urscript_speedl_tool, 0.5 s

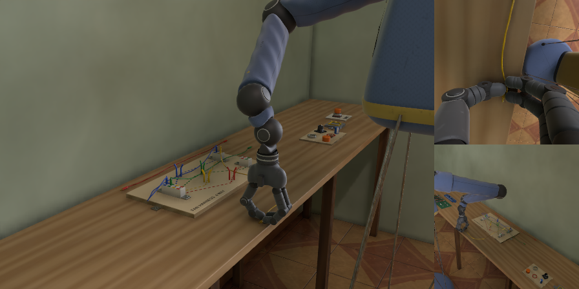R 136 604 1165, 0 100 0, 88 0 -48, 0, tips 0 -13 157, 15 6 159, -15 9 159. Base. Camera 604, 0 31 95, 100 0 0

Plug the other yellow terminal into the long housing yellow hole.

speedl(in_tool([0.001, 0.000, -0.067, 0.00, 0.00, 0.00]), a=5)
rq_move(255)
set_thumb([0.000, 0.003, -0.002])
set_index([0.000, 0.000, 0.000])
set_middle([0.000, 0.000, 0.000])
set_base([0.000, 0.000, 0.000])
